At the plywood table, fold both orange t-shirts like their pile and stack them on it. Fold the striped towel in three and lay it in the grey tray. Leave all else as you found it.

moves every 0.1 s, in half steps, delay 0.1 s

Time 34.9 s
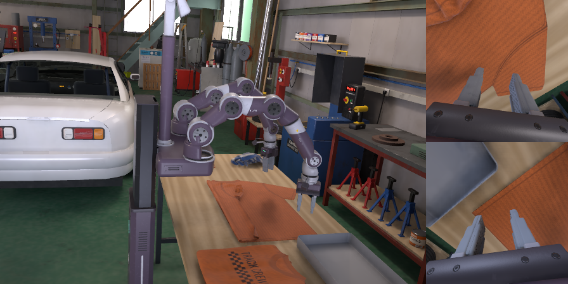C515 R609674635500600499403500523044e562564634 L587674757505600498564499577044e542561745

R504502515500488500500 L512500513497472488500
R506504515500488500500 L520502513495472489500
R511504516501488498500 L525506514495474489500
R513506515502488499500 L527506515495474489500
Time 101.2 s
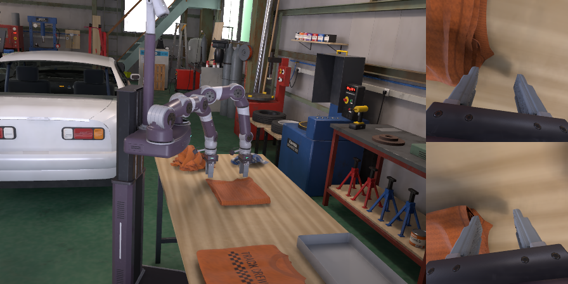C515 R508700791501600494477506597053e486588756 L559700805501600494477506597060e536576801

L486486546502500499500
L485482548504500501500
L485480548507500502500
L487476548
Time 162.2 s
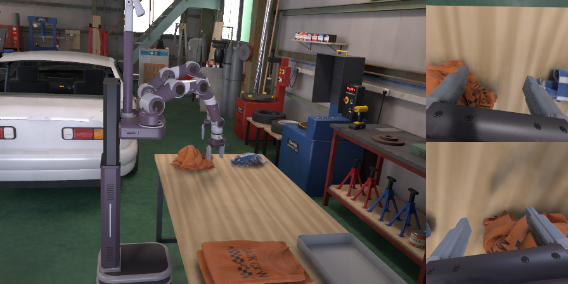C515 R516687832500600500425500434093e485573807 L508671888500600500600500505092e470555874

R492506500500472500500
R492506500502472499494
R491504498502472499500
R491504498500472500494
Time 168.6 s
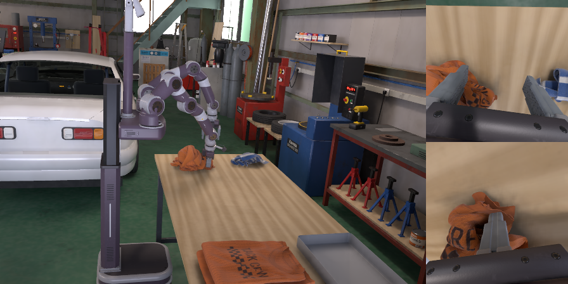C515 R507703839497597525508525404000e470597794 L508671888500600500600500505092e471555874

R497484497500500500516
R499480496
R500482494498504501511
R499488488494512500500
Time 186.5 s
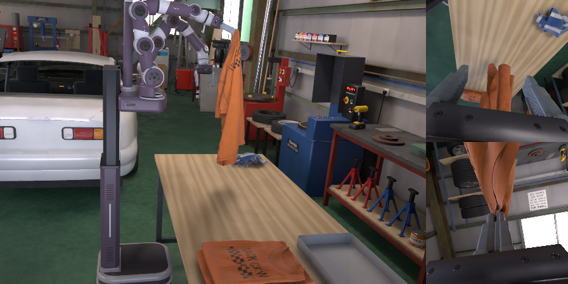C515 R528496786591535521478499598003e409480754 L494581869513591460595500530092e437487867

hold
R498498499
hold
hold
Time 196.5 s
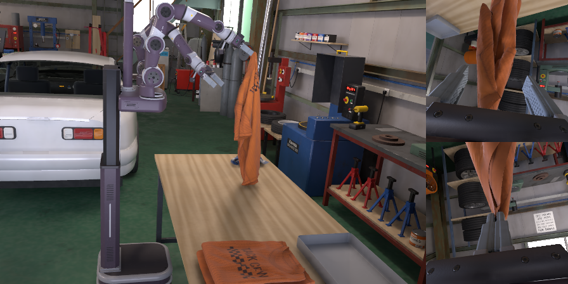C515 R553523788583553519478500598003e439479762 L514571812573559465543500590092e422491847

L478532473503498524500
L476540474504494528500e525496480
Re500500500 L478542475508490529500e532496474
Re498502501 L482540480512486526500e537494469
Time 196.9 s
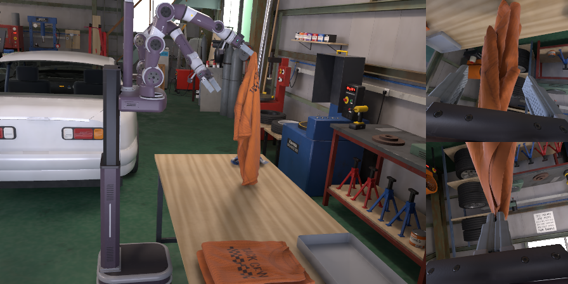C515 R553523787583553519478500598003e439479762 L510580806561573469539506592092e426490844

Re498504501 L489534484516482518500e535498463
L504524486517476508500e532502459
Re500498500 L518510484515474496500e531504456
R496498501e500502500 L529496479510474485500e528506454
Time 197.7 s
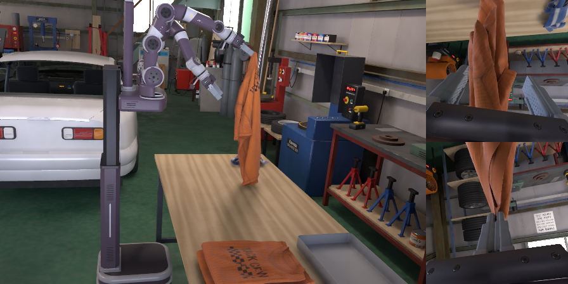C515 R554524787583553519478500598003e439480762 L518584795571571500507492599092e439492825

L519474457486496475500e503512474
Re498506501 L509480468489498482500e503506482
L503486482493500490500
hold
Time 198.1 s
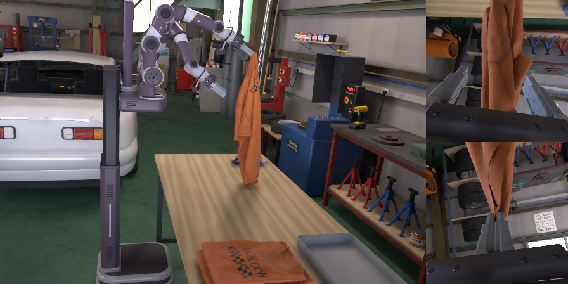C515 R554524787583553519478500598003e439480762 L522579786581558497504500600092e440494819

hold
hold
hold
hold
L497498503
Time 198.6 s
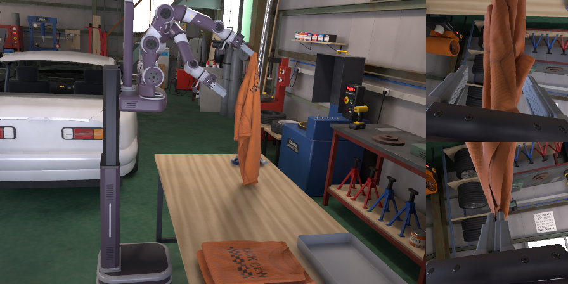C515 R554524787583553519478500598003e439481762 L523579785582557496504500600092e440494819

hold
L495498504
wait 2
L506506505501502498500
L517514508501502496496
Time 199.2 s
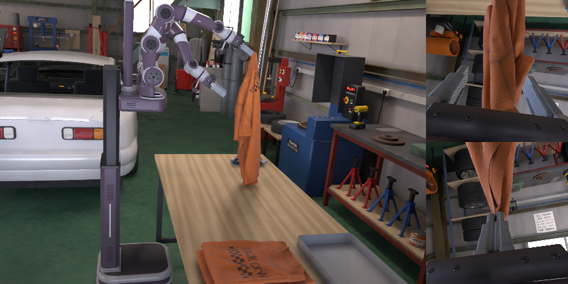C515 R554524787583553519478500598003e439481762 L523579786582557496504500600092e440494819

L526520509499504496500
L530522510498506494495
L532524511500506494500
L534522509501504496500
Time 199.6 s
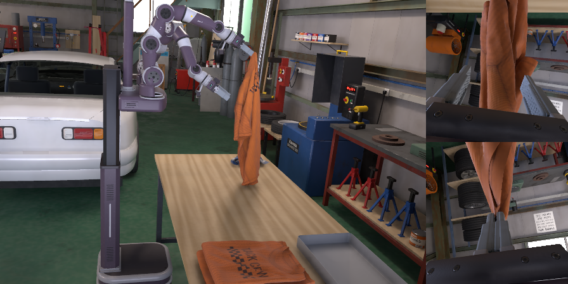C515 R554524787583553519478500598003e439481762 L529584787584554493508500600084e445498819

L533522505499502498500
L532522503
L533520499
L534520494499500498497
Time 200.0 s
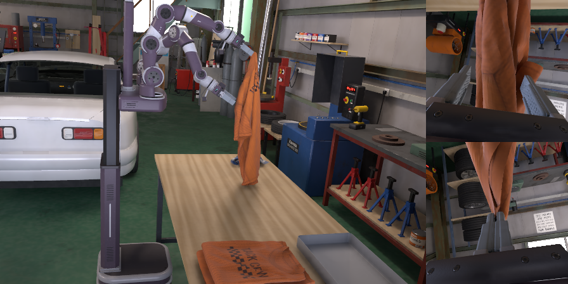C515 R554524787583553519478500598003e439481762 L537590788584553492509500600084e452504818

L527516494
L518510497
L508502500
hold
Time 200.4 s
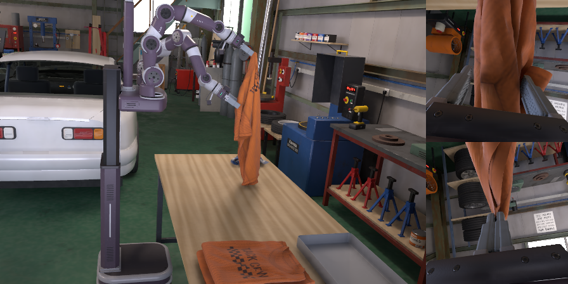C515 R554524787583553519478500598003e439481762 L543593787584553493509500600081e457509816

hold
hold
hold
L498498501500500500485
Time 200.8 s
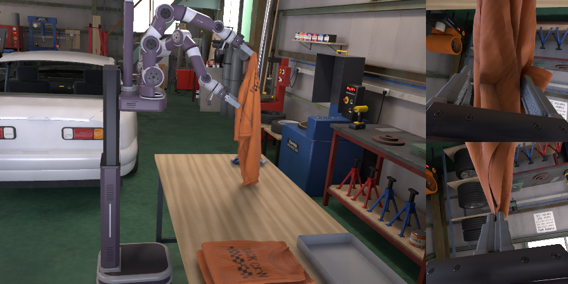C515 R553524787583553519478500598003e439481762 L543593787585553492509500600081e457509816

hold
hold
hold
L497498503500500500483
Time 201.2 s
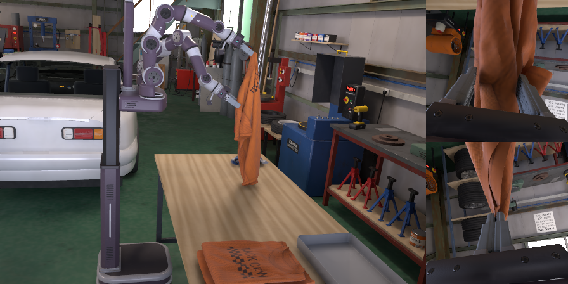C515 R554524787583553519478500598003e439481762 L544593787584553492509500600066e457509816

hold
L496498501
hold
L496498501500500500490
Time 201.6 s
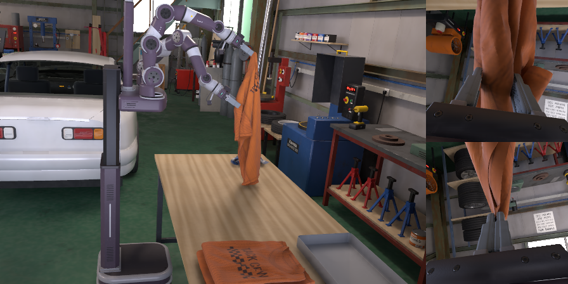C515 R554524787583553519478500598003e439481762 L544593787584553492509500600049e457509816

L497498503500500500490
L497498503500500500493
hold
hold
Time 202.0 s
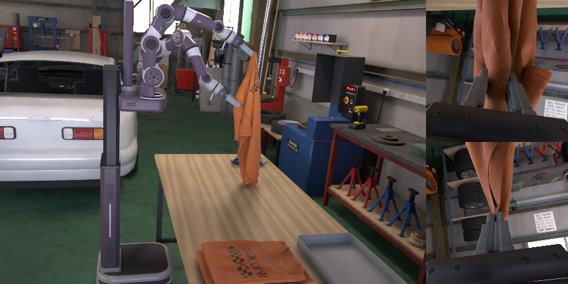C515 R554524787583553519478500598003e439481762 L544593787584553493509499600032e457509816

hold
L496498501500500500490
L496498501500500500490
L497496503499500498494
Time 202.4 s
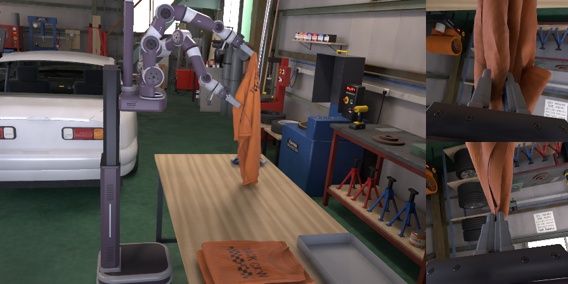C515 R554524787583553519478500598003e439481762 L543593787584553493509499600022e457509816

L497496503
hold
hold
L498498501500500500492
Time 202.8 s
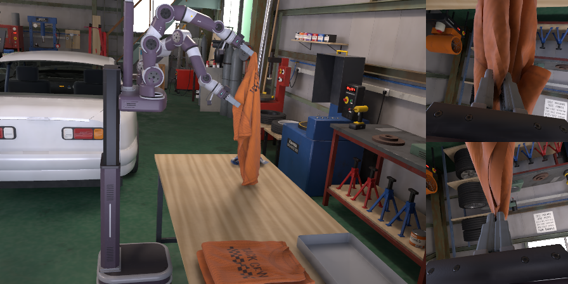C515 R554524787583553519478500598003e439481762 L543593787585553492509499600016e457509816

L498498501500500500492
hold
hold
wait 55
L497498503500500500497
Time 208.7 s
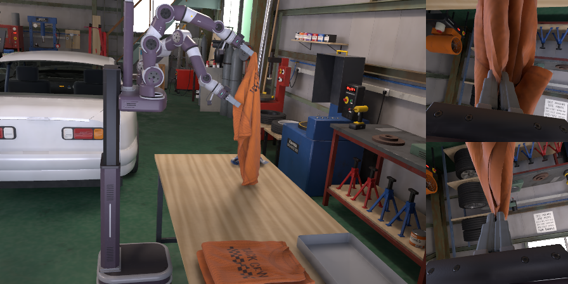C515 R554524787583553519478500598003e439481762 L544593787585553493509499600007e457509816

hold
L496498501498500501497
L496498501
L497498503500500500500
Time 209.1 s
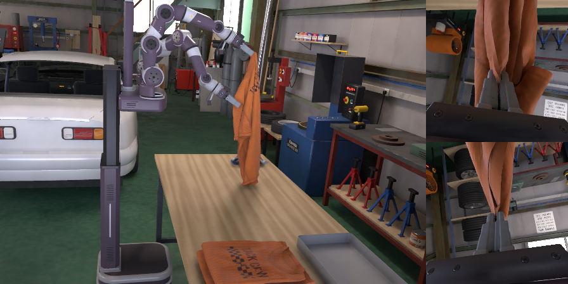C515 R554524787583553519478500598003e439481762 L544593786584553492509500600007e457509816

hold
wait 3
Re500498500 Le492510507
Re500496500 Le484518511
Re500496500 L496496501e484518511
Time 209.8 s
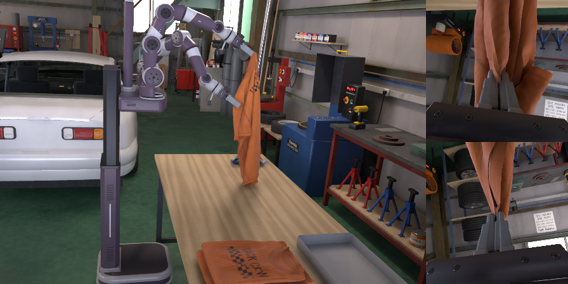C515 R554524787583553519478500598003e439480762 L544593787584553492509500600007e456510817

Re502496499 Le486516510
Re502496499 Le486518510
Re502496499 Le484522511
Re500496500 Le484524511
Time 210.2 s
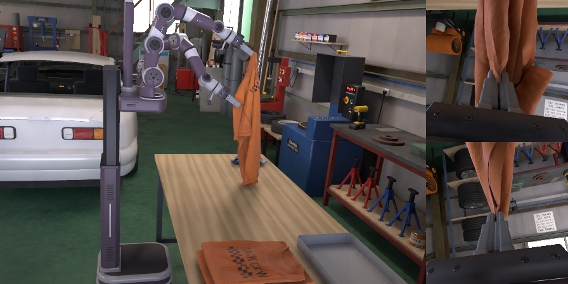C515 R553524787583553519478500598003e439479762 L543593787584553492509500600007e453514819

Re500496500 Le484524511
Re500496500 L497496505500502500500e485520513
R501498496500502500500 L497492520504506499500e489504520
R505502488499504502500 L498486536508512498500
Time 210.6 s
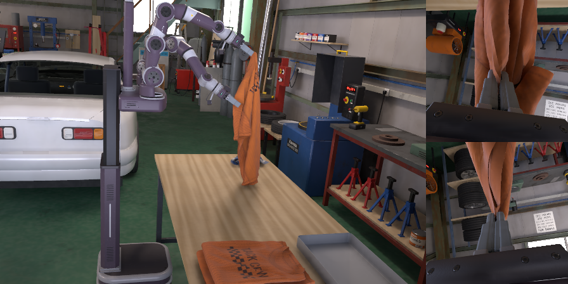C515 R554524787583553519478500598003e439479762 L543593787584553492510499599007e449519822

R508504483499504502500 L498480551510518497500
R509506481499504502500 L499476561513520496500
R508506479499506504500 L497472561514520498500
R507508479499506504500 L496468557514520498500
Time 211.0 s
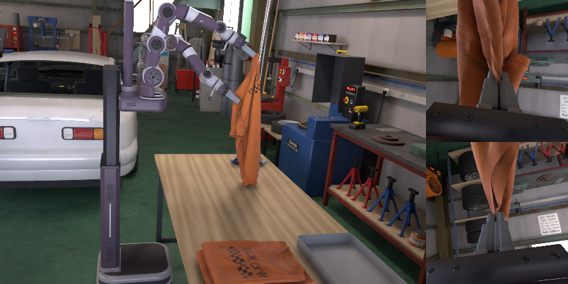C515 R556525784582555516481500598003e441479762 L544589797584552486522492597007e446516830

R505508482499506502500 L494466552513522496500
R502508485499506502500 L493466548513522496500
R499510490499504502500 L493464548518518497500
R498510492499502504500 L492462546520514498500
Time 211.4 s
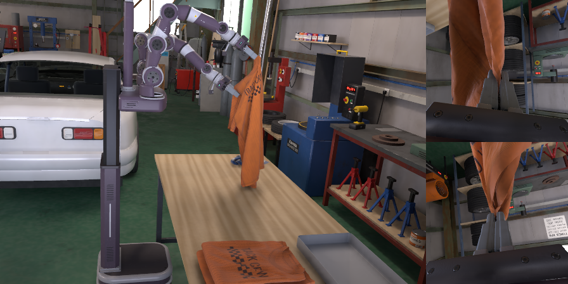C515 R558528779580558512485500599003e444479762 L543582809582553477538480590007e438517840

R498512492499502504500 L494458543522512498500
R498514494499502504500e506502500 L494454545524510495500e489458514
R496516495 L492450546526508495500
R494516493499502502500 L492446546526508497500
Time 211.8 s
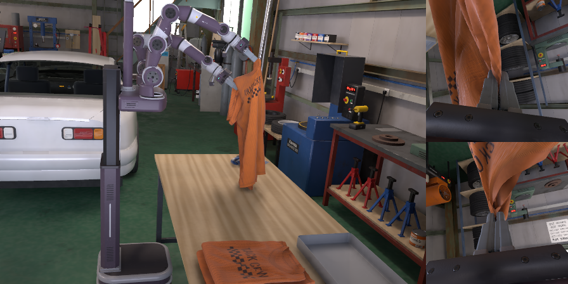C515 R558531778578561511486500599003e445480762 L542573819581554479545464582007e433514845

R492516494499502504500 L491444542526510497500
R493516496499500504500 L491442540526510497500
R493518496499500504500 L492438538524510497500
R494518495499502504500e502502501 L492438531524510495500e495438506
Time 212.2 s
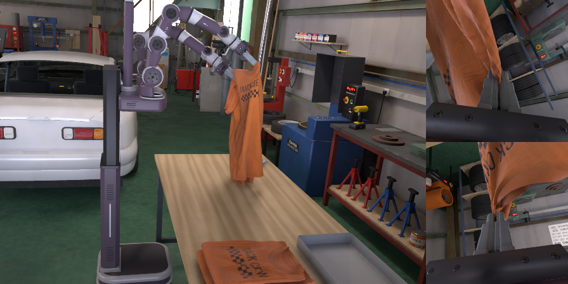C515 R557535777576564510487500599003e446480762 L541560828581556483550448570007e431501847

R495516497499502504500e504504501 L495438526526508495500e499432502
R493516498499500504500e500514500 L495438520526508497500e499432502
R491516498e498514499 L495438512524510495500e496444501
R489514499499498502500 L496438507522512496500e488466501
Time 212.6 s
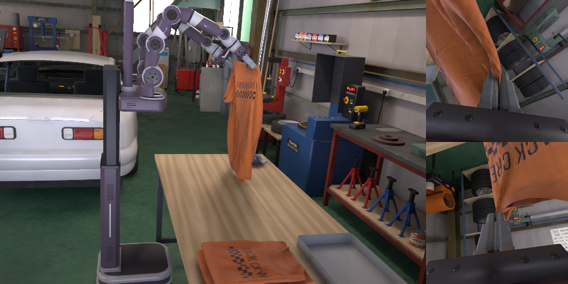C515 R556540776574566509487500599003e447482762 L540547833582556488553435555007e430487848

R487514506499496504500e502498499 L497434503521512494500e484478503
R486516510499496504500e501506502 L496432501521512494500
R486516517499496502500e499506502 L496430501521512494500
R483516521501494502500e497504503 L498430501519514494500
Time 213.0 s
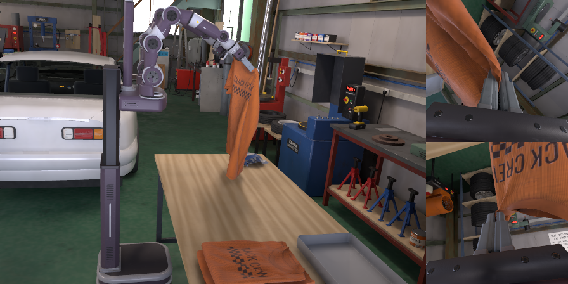C515 R554544777572568511485501599003e447483762 L540533834583555489555426538007e426482849

R482514524501494502500e495500504 L498432501519514494500
R479514527499494504500e495500506 L498432501519514494500
R477512529499494504500e493498506 L496432499521514494500
R476508532501494502500e491498505 L495434497521514494500
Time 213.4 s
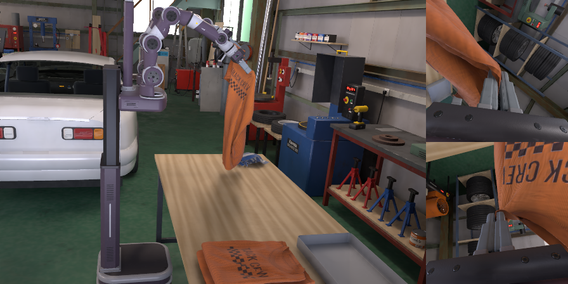C515 R551547783570570514480500598003e446483763 L541519834584554489555419521007e423481849

R473502537501492502500e489498505 L494432495518514491500
R470500542501488502500e487498506 L491434490515514485500
R466498549500486500500e485498504 L484436482516514483500
R466498554500486500500e485498504 L478440475516514483500
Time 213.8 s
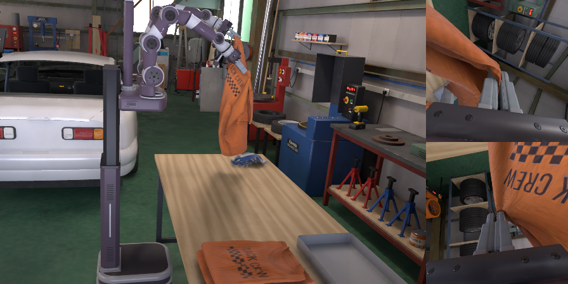C515 R546548791568571519473500596003e444483764 L540505832586549487549413503007e421479849

R470498546500488500500e489498505 L479450477511512486500
R477498534500492500500e493498504 L485464484507508490500
R487500518e497498503 L493482490
hold
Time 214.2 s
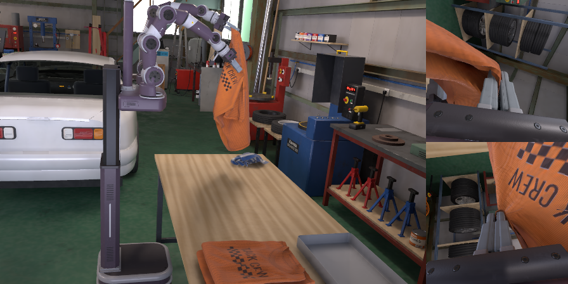C515 R540548800567571523467500594003e441482764 L536496828589542484541409493007e417478850

L498498501500502500500
L498498501
hold
hold
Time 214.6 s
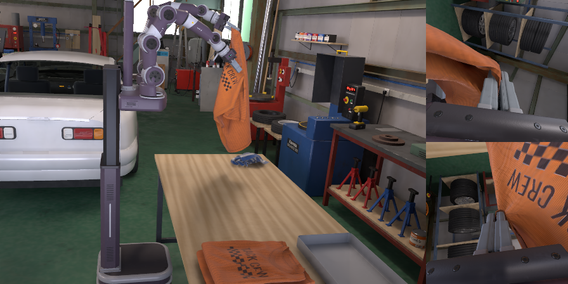C515 R540548801567571524467500594003e441482764 L537496828589542484541409492007e416478850

hold
hold
hold
hold
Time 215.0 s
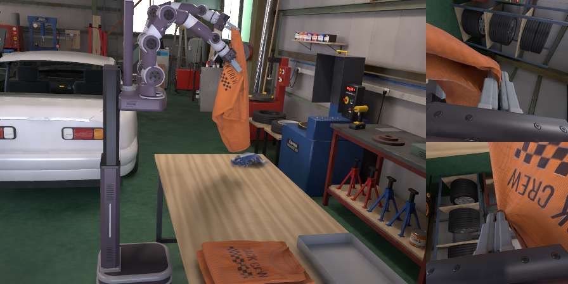C515 R540548801567571524467500594003e441482764 L537496828589542484541409492007e417478850

hold
hold
hold
hold
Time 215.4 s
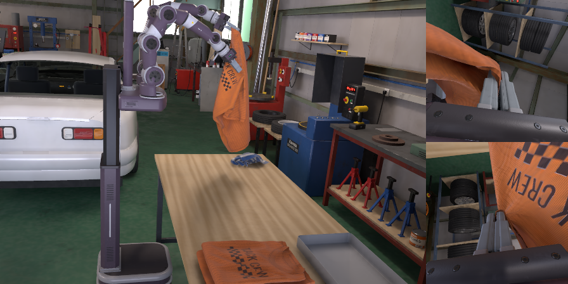C515 R540548801567571524467500594003e441482764 L537496828589542484541409492007e417478850

hold
hold
hold
hold
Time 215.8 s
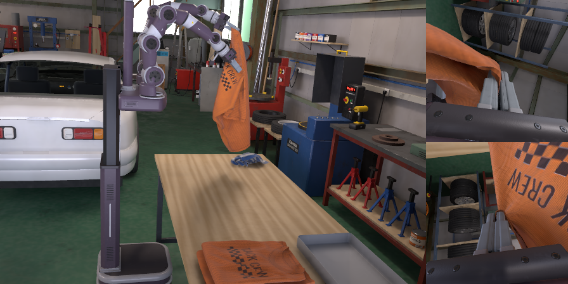C515 R540548801567571524467500594003e441482764 L537496828589542484541409492007e417478850

hold
hold
hold
hold
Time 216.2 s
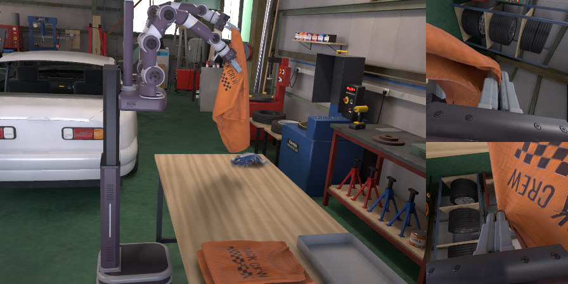C515 R540548801567571524467500594003e441482764 L537496828589542484541409492007e417478850

hold
hold
hold
hold
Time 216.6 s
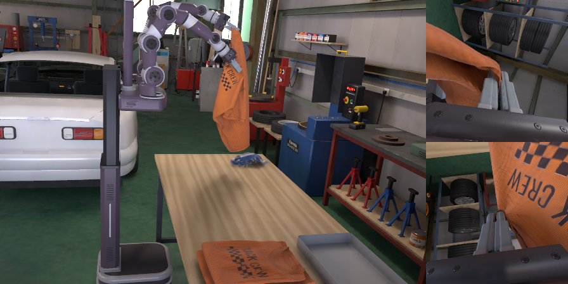C515 R540548801567571524467500594003e441482764 L537496828589542484541409492007e417478850

hold
hold
hold
hold
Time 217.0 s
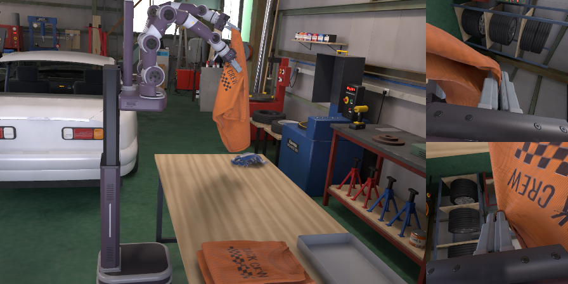C515 R540548801567571524467500594003e441482764 L537496828589542484541409492007e417478850

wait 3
R498498501500500500510
R497502503
R495506506500500500514
R496508507
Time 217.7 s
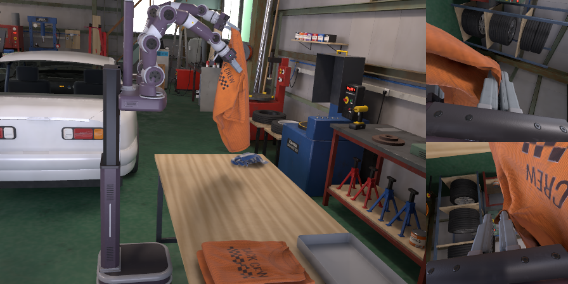C515 R540548801567571524467500594013e441482765 L537496828589542484541409492007e417478850

R496508507500500500513
R494508508
R494506508
hold
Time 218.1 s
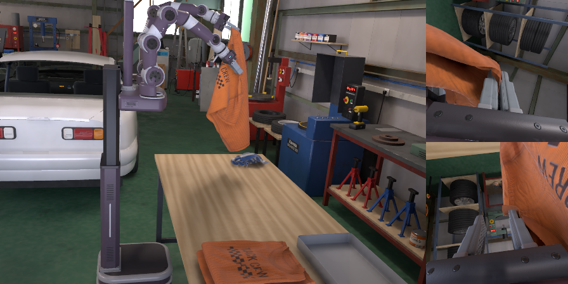C515 R540551802566571524467500594040e442482765 L537496828589542484541409492007e417478850

L496498499
hold
hold
hold
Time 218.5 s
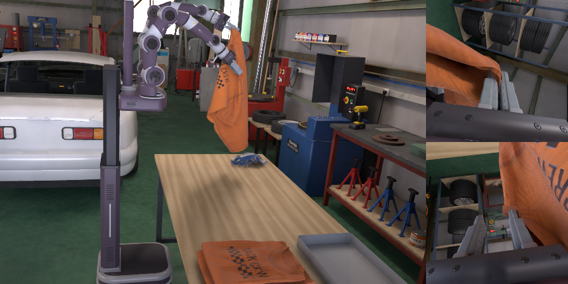C515 R540551803566571524466500594040e442483765 L537496828589542484541409492007e416478850

hold
R496498501
hold
hold
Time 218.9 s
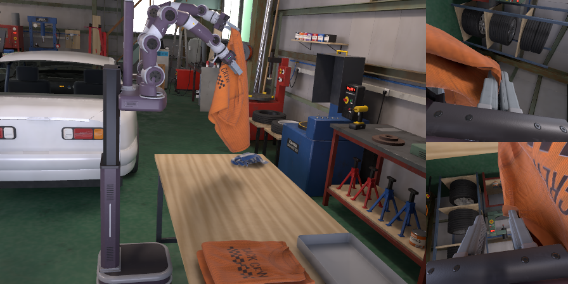C515 R540551803567571524467500594040e442483765 L537496828589542484541409492007e416478850

R496498499
hold
hold
R491500482499498498511
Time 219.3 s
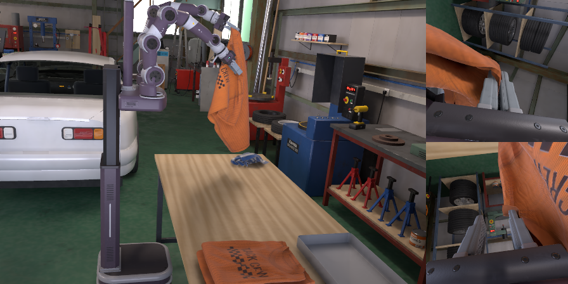C515 R540551803567571524466500594040e442483765 L537496828589542484541409492007e416478850

R486502465499496498530
R479506450500494500500e481488485 Le500502500
R476510440500492500518e479492483
R477514442498492501500e480500487
